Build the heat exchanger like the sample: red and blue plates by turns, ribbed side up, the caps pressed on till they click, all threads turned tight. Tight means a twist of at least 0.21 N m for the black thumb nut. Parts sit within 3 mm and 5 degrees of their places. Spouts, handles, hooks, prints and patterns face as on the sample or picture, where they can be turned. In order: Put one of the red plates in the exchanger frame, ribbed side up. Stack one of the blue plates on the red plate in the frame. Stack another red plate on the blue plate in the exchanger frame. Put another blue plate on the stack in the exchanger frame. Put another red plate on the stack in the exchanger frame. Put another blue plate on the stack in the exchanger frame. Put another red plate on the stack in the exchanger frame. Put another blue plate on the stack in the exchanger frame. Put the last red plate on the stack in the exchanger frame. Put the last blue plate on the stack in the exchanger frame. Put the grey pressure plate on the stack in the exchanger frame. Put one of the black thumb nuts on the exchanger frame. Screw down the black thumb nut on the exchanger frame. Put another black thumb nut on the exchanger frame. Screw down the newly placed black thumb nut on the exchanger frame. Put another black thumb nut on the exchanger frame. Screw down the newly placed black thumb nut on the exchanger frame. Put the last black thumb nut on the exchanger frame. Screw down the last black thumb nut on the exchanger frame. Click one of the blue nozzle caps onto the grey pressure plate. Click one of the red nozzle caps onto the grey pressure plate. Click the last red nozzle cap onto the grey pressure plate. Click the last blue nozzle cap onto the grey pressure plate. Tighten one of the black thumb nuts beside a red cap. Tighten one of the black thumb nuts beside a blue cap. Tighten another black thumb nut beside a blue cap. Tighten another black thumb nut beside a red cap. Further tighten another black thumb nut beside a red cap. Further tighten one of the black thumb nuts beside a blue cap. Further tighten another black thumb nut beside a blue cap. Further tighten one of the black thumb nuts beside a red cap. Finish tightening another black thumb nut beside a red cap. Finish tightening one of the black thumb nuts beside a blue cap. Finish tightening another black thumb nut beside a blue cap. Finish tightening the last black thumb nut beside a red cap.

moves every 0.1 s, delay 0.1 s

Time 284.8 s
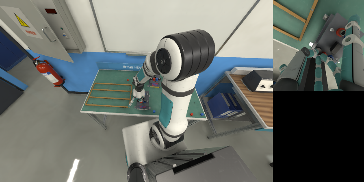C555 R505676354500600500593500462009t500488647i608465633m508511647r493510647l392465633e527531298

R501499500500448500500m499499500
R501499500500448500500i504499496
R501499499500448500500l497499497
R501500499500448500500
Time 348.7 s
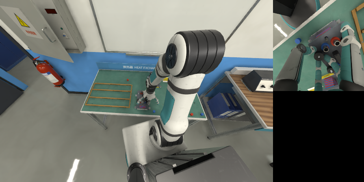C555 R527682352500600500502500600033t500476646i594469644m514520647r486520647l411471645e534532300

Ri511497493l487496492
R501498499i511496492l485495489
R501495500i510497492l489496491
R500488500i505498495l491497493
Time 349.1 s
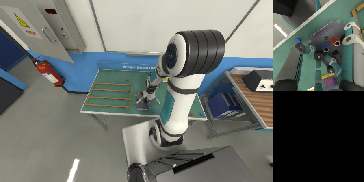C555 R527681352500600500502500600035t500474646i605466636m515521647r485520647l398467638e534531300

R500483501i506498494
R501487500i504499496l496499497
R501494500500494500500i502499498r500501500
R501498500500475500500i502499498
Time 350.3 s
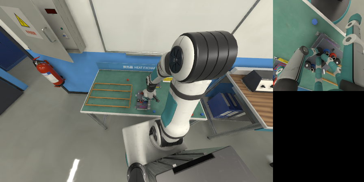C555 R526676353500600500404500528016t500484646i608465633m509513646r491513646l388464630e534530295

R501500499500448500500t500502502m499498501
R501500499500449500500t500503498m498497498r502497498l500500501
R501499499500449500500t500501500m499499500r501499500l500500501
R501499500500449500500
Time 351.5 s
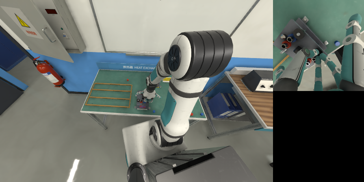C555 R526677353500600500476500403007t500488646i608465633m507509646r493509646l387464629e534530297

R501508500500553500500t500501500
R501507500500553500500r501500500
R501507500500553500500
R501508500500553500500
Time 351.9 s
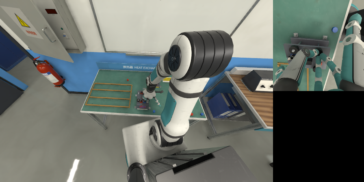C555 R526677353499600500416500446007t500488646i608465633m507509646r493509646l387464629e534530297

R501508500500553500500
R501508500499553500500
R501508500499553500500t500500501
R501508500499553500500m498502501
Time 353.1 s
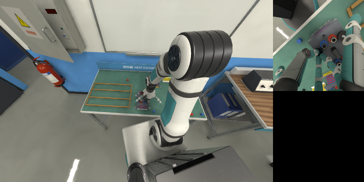C555 R526677353500600500519500598007t500489647i608465633m507509646r494510647l387464629e534530297

R501508499500553500500r500499500
R501508499500553500500m498502500
R501508499500553500500
R501508499500553500500m498503500
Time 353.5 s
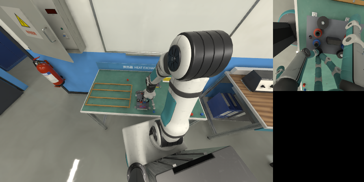C555 R526677353500600500582500557006t500489647i608465633m506509647r493509647l387464629e534530297

R501508499500553500500m499502500
R501508499500551501500t500498501m500501500r501500500
R501508499500534501500
R501507499499514500500
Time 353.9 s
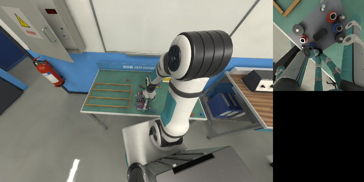C555 R526678353500600501599500484007t500489646i608465633m507509646r493509646l387464629e534530297

hold
Rr500500501
Rt500497501
R501502499
R501497499500498500500
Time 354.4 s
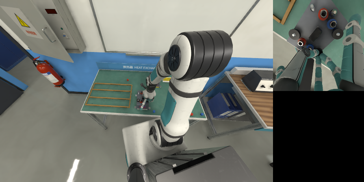C555 R526677353500600500596500473007t500489646i608465633m507509646r494509646l387464629e534530297

R500497499500481500500m499500500
R500498499500461500500t500501500
R501499500500451500500r500500499
R501499500501449500500
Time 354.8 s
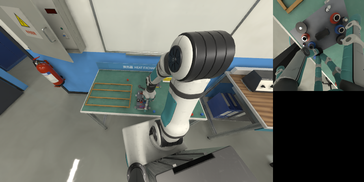C555 R526677353500600500599500511009t500487647i608465633m507510647r493509647l387464629e534530296

R501500500500449500500t500501500
R501500499500448500500
R501500500500448500500
R501500499500448500500r501500500
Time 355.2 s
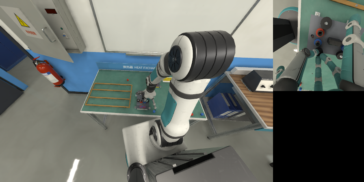C555 R526677353500600500563500577008t500488647i608465633m507509647r492509647l387464629e534530295

R501500499500448500500
R501500500500449500500
R501499500500449500500
R500500499500448500500
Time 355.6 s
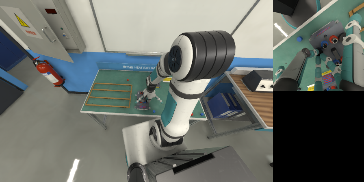C555 R527677353500600500491500600008t500488647i608465633m507509647r493509647l387464629e534530295

R500500499500448500500
R501500500500448500500
R501499500500448500500
R501499499500449500500
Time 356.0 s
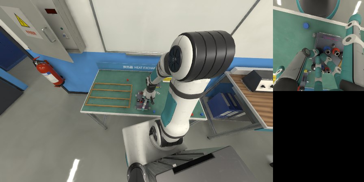C555 R526677353500600500424500564008t500488647i608465633m507509647r493509647l387464629e534530295

R501500499500449500500
R501500500500448500500
R501499500500448500500
R501499499500448500500
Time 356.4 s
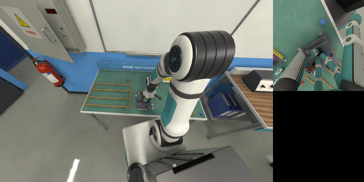C555 R526677353500600500400500493008t500488647i608465633m507509647r493509647l387464629e534530296

R501500499500448500500
R500500500500449500500
R500500500500451500500
R501504499500468500500
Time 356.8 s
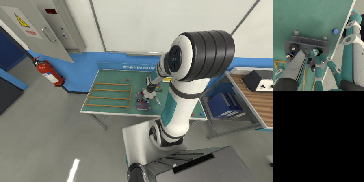C555 R526677353500600500434500425008t500488647i608465633m507509647r493509647l387464629e534530296

R501508499501490500500
R501507499500517500500
R501507499500540500500
R501507499500551501500
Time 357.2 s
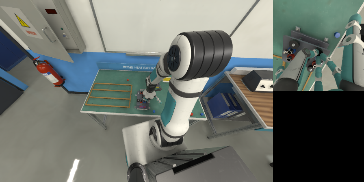C555 R526678353500600500434500425007t500489646i608465633m507509646r493510646l387464629e534530297

R501507499500553501500
R501507499499553500500
R501507499499553500500m499500501
R501507499499553500500
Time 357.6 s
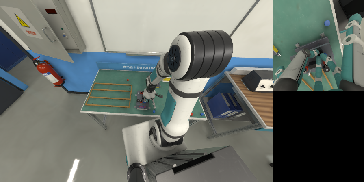C555 R526678353500600500400500492007t500489646i608465633m508509646r493510646l387464629e534530297

R501507499500553500500t500498501m498501501
R501507499500553500500
R501507499500553501500
R501507499499553501500
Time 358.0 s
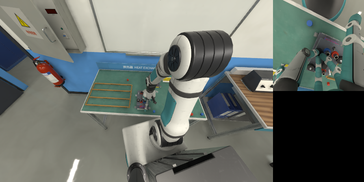C555 R526678353500600501423500564006t500489646i608465633m507509646r493509646l387464629e534530297

R501507499499554500500
R501507499500554500500
R501507499500553500500m498502501
R501507499499553500500
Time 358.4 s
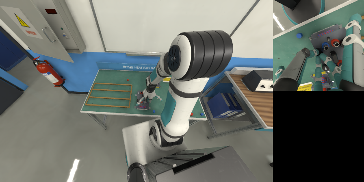C555 R526678353500600501491499600006t500489646i608465633m507508646r493509646l387464629e534530297

R501507499499553500500
R501507499500553500500m498503501
R501507499500553500500
R501507499500553500500
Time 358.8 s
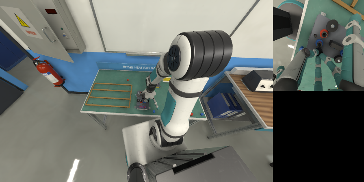C555 R526678353500600501563500578006t500489646i608465633m507508646r493509646l387464629e534530297

R501507499499553500500t500498501
R501507499499553500500
R501507499500553500500m498504501
R501507498500553500500
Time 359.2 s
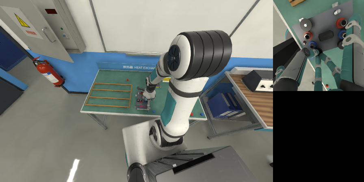C555 R526678353500600500599500512006t500489646i608465633m507508646r493509646l387464629e534531297

R501507499500553500500
R501507499499553500500r501501501
R501507499499553501500t500498502
R501507499500554500500
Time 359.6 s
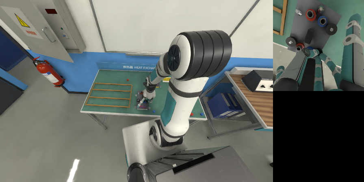C555 R526678353500600500579500439006t500489646i608465633m507509646r493509646l387464629e534531297

R501507499500546500500
R501507499500525500500r501501501
Rm498504502r501501501
hold
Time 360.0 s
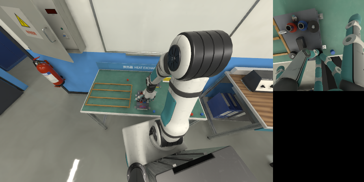C555 R526678353500600501539501408006t500489647i608465633m507509646r493509647l387464629e534531297

Rt500497501m498504501
R501505499
R501501499t500497501m499505501
R501497499500493500500m500503501r501502501
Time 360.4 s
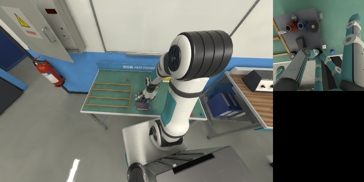C555 R526678353500600500539500408006t500488647i608465633m506509647r493508647l387464629e534530297

R501497499500473500500m501500500r501502500
R501499499500456500500t500501499m500498499r501500499
R501500499500450500500t500502499r500499499
R501500500500449500500
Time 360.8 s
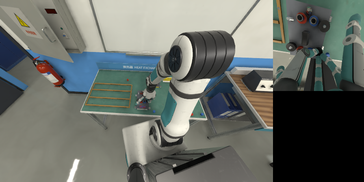C555 R527677353500600500576500435009t500487647i608465633m508511647r493510647l387464629e534530296

R501499500500448500500
R501500499500448500500
R500500499500448500500
R500500500500448500500
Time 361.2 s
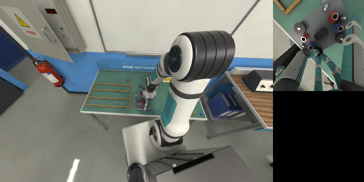C555 R527677352500600500600500507008t500488647i608465633m507510647r493509647l387464629e534530296

R501499500500449500500
R501499500500449500500
R501500499500448500500
R501500499500448500500
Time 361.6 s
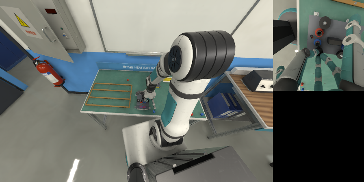C555 R526677353500600500566500575008t500488647i608465633m507510647r493509647l387464629e534530295

R501500499500448500500
R501499500500448500500
R501500500500449500500
R501500500500449500500
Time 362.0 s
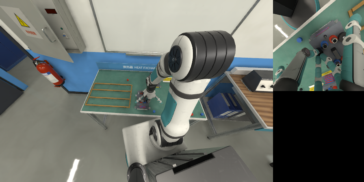C555 R527677353500600500495500600008t500488647i608465633m507510647r493509647l387464629e534530295

R501500500500448500500
R500499499500448500500
R500499499500448500500
R501500499500448500500
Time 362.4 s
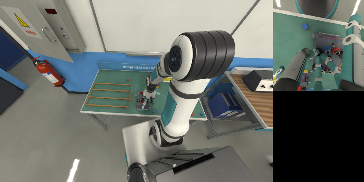C555 R526677352500600500426500568008t500488647i608465633m507510647r493509647l387464629e534530296

R501500500500448500500
R501499500500449500500
R501499500500449500500
R501500499501448500500
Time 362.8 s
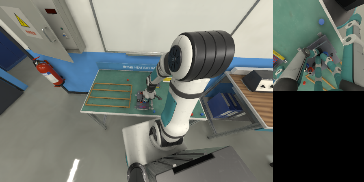C555 R526677353500600500400500497008t500488647i608465633m507510647r493509647l387464629e534530296

R501501499501451500500
R501504499500470500500
R501508500500493500500
R501507500500520500500
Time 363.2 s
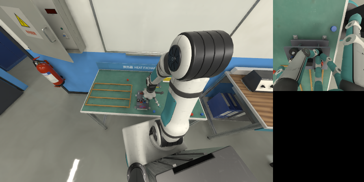C555 R527678353500600500417500444007t500489646i608465633m507510647r493509646l387464629e534530297

R501507500500541500500m499499500
R501507500500551500500
R501507500500553500500
R501507500500553500500
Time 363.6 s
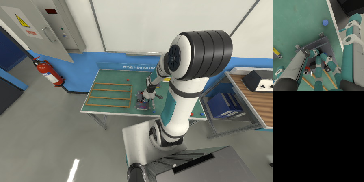C555 R526678353500600500400500499007t500489646i608465633m508510646r493509646l387464629e534530297

R501507500499553500500
R501507500499554500500t500499501m498500501
R502507499500554500500r499501501
R502507499500553500500
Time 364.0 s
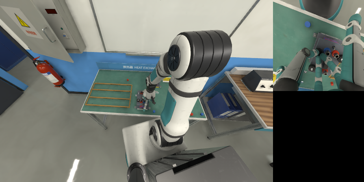C555 R526678353500600500429500570006t500489646i608465633m508509646r494509646l387464629e534531298

R502507499500553500500
R502507499499553500500r500501500
R502507499499553500500t500499501m497501500
R502507499499553500500
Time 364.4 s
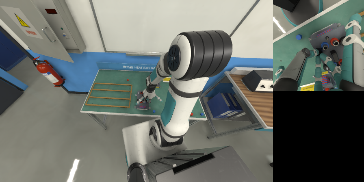C555 R526678353500600500498500600006t500489646i608465633m508508647r493509646l387464629e534531297

R502507498500553500500
R502507498500553500500m497502500
R502507499499553500500
R502507499499553500500t500498501
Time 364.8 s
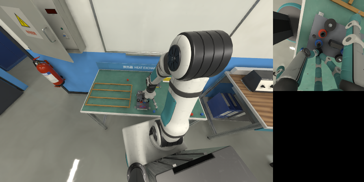C555 R526678353499600501568500573006t500489646i608465633m507508646r493509646l387464629e534531297

R502507498500553500500
R502507498500553500500m497503501
R502507498499554500500r501500501
R501507498499554500500t500498501
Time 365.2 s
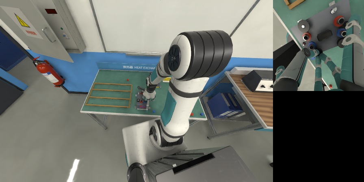C555 R526678353499600501600501494006t500489646i608465633m507508646r493509646l387464629e534531297

R501507498499553500500
R501507498499553500500m498504501
R501507499499553500500t500498501
R501507499500552500500m498505501
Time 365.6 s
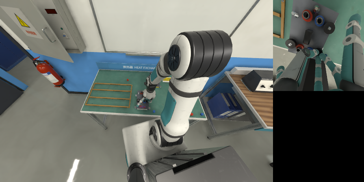C555 R526678353499600500574501432006t500489646i608465633m507508646r493509646l387464629e534531297

R501507499500538500500
Rt500498502r500501501
Rm500502501
Rm500501501r500502501
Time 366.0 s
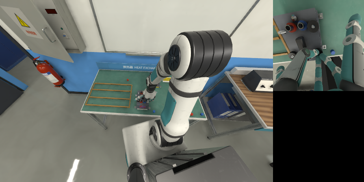C555 R526678353499600501540501408006t500489647i608465633m507509646r493509647l387464629e534531297

hold
R501504498
R501499498t500497501m500501500
R501497498499486499500t500497501m500501500r500501500
R501498499500465500500
R501499500500452500500t500501499r501499499
